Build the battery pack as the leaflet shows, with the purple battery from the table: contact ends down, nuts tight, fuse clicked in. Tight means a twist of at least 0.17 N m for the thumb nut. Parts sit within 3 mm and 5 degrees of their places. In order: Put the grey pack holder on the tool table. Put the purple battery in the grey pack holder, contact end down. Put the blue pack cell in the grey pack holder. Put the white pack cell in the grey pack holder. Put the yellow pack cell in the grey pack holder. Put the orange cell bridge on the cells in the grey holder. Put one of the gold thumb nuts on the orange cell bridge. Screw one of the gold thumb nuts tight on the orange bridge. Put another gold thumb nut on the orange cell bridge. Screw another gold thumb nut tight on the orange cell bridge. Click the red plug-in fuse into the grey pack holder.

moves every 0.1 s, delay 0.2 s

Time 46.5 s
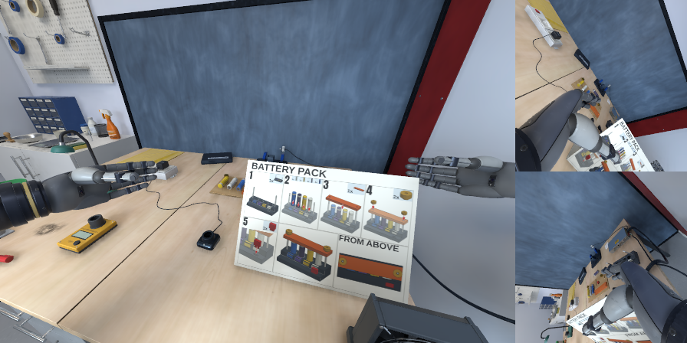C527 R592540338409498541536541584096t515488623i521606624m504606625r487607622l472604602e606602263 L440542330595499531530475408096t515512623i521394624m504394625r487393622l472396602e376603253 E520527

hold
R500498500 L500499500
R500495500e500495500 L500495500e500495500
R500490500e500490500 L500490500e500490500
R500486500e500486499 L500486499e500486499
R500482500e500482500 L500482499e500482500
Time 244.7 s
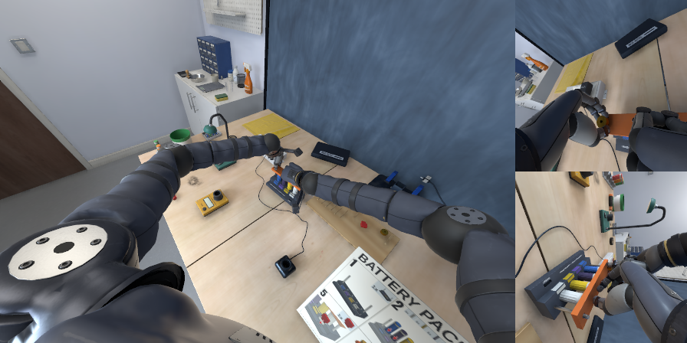C546 R539644378539574555418499558001t515535624i516559626m506544574r490540566l479539559e583572281 L521644398500600500463499407014t516467624i524440625m505437625r490460560l479461555e442582337 E529546

L501501501499514500500
Lt498470486i497517493l500499498
L502501500500502500500r500499499
hold
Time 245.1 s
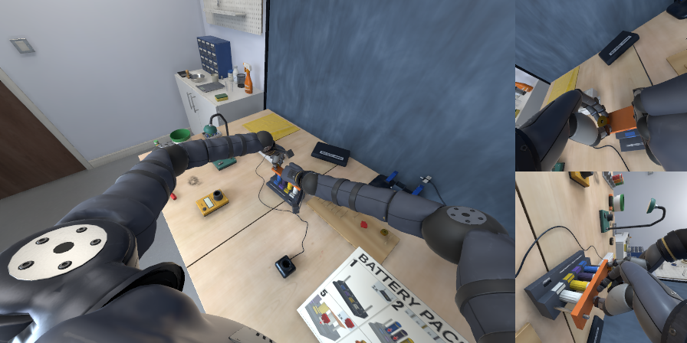C546 R539644378539574555418499558001t515535624i516559625m506544574r490540566l479539559e583572281 L521644399500600499443499418013t520467624i524439626m505438624r490459557l479460552e440581337 E529546

Lt496470487m500512495r499499499l500499499
L502501500499505500500
L502501500499512500500t495470487r499499499
L502501500500517500500
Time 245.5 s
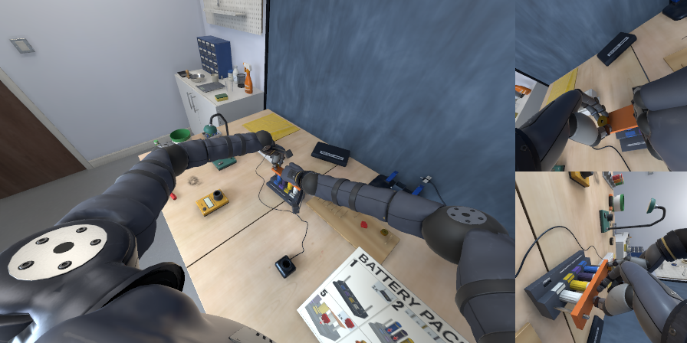C546 R539644378539574555418499558001t515535624i516559625m506544574r490540566l479539559e583572281 L521644399500600500442500419013t519467624i524439625m505438625r490458556l478459551e440581337 E529546

L502501500500519500500
Rt503500500 L502501500499515500500t493471486
hold
hold
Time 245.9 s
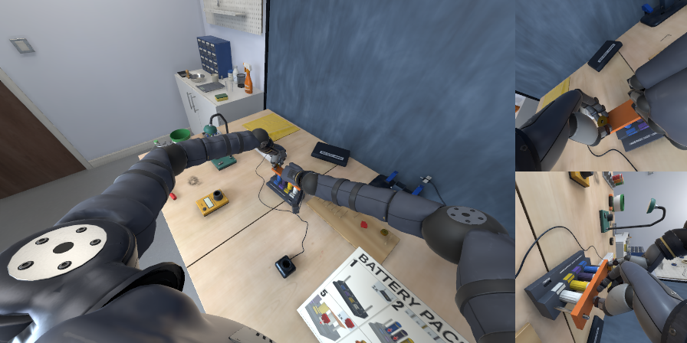C546 R539644378539574555418499558001t515535624i516559626m506544574r490540566l479539559e583572281 L522644398500600499424499436013t520467624i524440625m505438625r489457556l478458551e440581337 E529546

L500501501t492471487i497515494
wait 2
Lt497480492i499510496m500510496
Rt503500500 Lt498494498i500503499m500503499
Lt500501500i500499500m500499500
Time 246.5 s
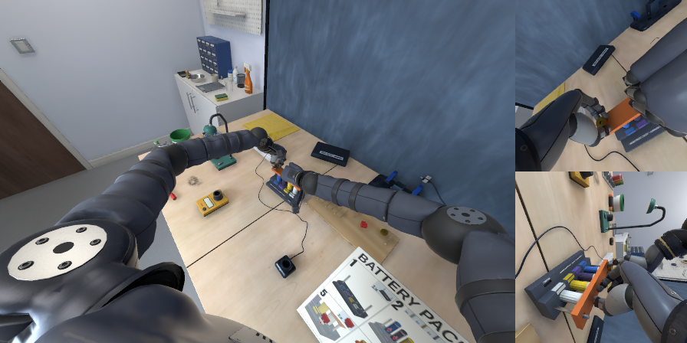C546 R538644378538574555418499558001t515535624i516559626m506544574r490540566l479539559e583572281 L521644398500600499423499436014t519468624i524440625m505437625r489457556l478458551e440581338 E529546

Lt499502500i499498500m500498500
Lt499503500i500497500m500497500
Lt499505500i500496500m500496500
Lt497507500i500493500m501494500r501502503l500501501
Lt497505500m501497500r500502506l501502505
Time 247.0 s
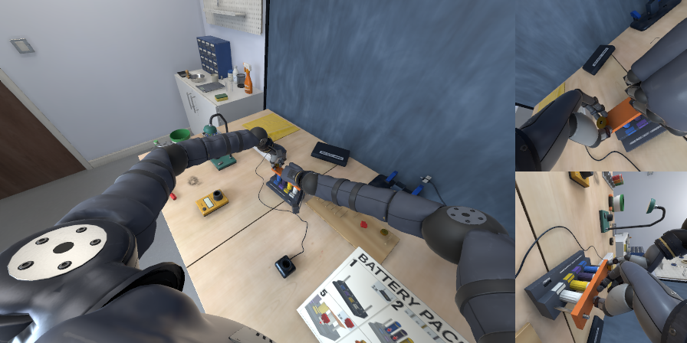C546 R539644378538574556418499558001t515535624i516559625m506544574r490540566l479539559e583572281 L521644398499600499423499437023t519472624i524435625m505433625r489457556l478458551e440581337 E529546

Lt497502500i500497500m501499500r500501505l500501504
Lr500500503l501501506
L501501501500497500500r500500502
L501502500500484500500r500500502l501501504e499506497
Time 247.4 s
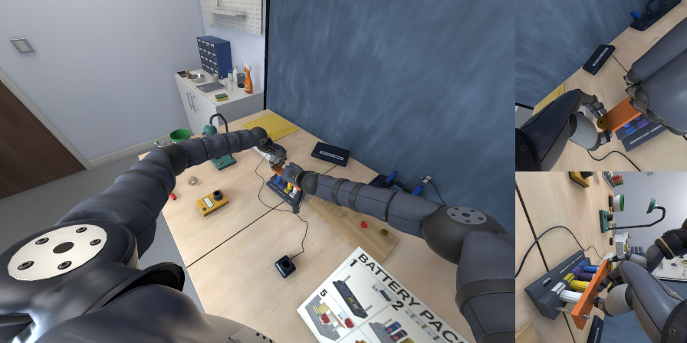C546 R539644378538574555418499558001t515535624i516559625m506544574r490540566l479539559e583572281 L521644398499600499423499436030t516476624i524431625m506431625r490459562l478461557e440581337 E529546

L500502500500470500500r500500502l500500502e502515495
L501501501500461500500r500500502
L501501502500457501500r500500502
L501501502501466501500
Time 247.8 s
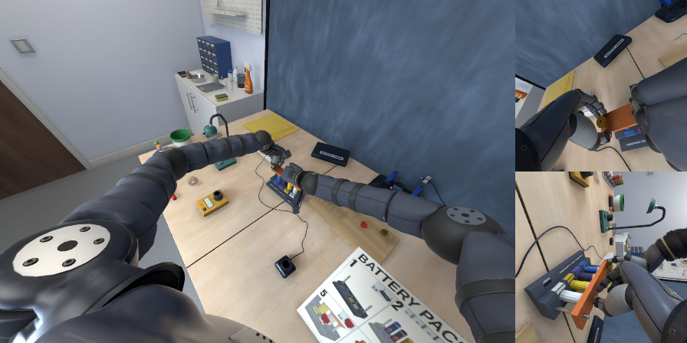C546 R539644378539574555418499558001t515535624i516559625m506544574r490540566l479539559e583572281 L521644398500600499452499412030t515476624i524431625m506431625r490459564l478461559e441585336 E529546

L501501501501484500500
L501501501500496500500
L500501501
hold
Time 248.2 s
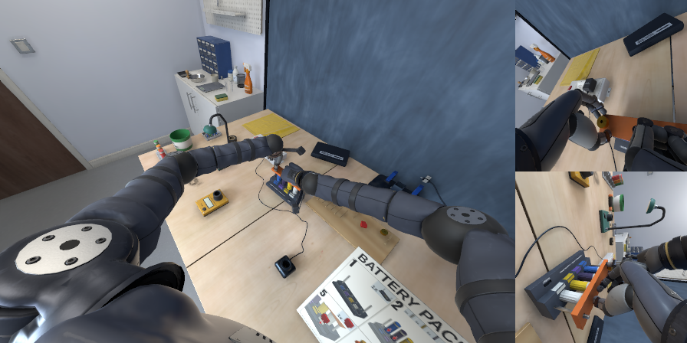C546 R539644378538574556418499558001t515535624i516559626m506544574r490540566l479539559e583572281 L521644398500600500481500402030t515476624i524431625m506431625r490459565l478461560e446587336 E529546

Lt500496500i500504500m500504500
hold
Ri500502500 Li500504500m500505500
Lt500497500i500504500m500505500
Rt503501501 Lt499497500i500504500m500502500
